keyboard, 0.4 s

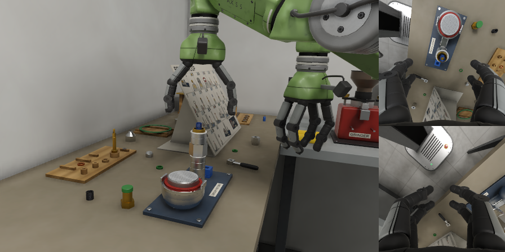R 241 166 593, 0 100 0, -91 0 -41, 31, tips 18 -23 146, 18 24 147, -18 24 147, -18 -24 147. L 27 100 626, 0 100 0, -100 0 8, 114, tips 19 65 147, 18 -65 147, -18 -65 146, -18 65 147. Base. Camera 287, 1 22 97, 100 -3 0

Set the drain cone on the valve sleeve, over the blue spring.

L> a29 r28 s15 q15 x27 thumb 0 -6 0 index 0 15 1 middle 0 16 1 ring 0 -15 1
